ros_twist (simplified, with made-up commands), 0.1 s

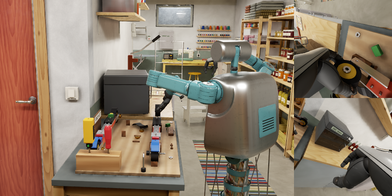R 460 -308 1217, 17 5 -98, 95 26 18, 21, tips 15 22 125, 15 72 126, 6 44 74. L 542 107 998, 24 68 -70, -64 65 41, 73, tips 15 -3 125, 24 -91 125, 7 -91 125. Base. Camera -854 1476 1495, 72 -66 -21, -67 -74 1

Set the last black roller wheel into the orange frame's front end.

right_twist: {linear: {x: 0.000, y: 0.000, z: 0.000}, angular: {x: 0.00, y: 0.00, z: 0.00}}
right_gripper: {position: 0.022}
right_thumb: {thumb_x: 0.000, thumb_y: 0.000, thumb_z: 0.000}
right_index: {index_x: 0.000, index_y: 0.000, index_z: 0.000}
right_middle: {middle_x: 0.000, middle_y: 0.000, middle_z: 0.000}
left_twist: {linear: {x: -0.002, y: 0.001, z: -0.061}, angular: {x: 0.00, y: 0.00, z: 0.00}}
left_gripper: {position: 0.058}
left_thumb: {thumb_x: 0.000, thumb_y: 0.000, thumb_z: 0.000}
left_index: {index_x: 0.000, index_y: 0.000, index_z: 0.000}
left_middle: {middle_x: 0.000, middle_y: 0.000, middle_z: 0.000}
cmd_vel: {linear: {x: 0.000, y: 0.000}, angular: {z: 0.00}}
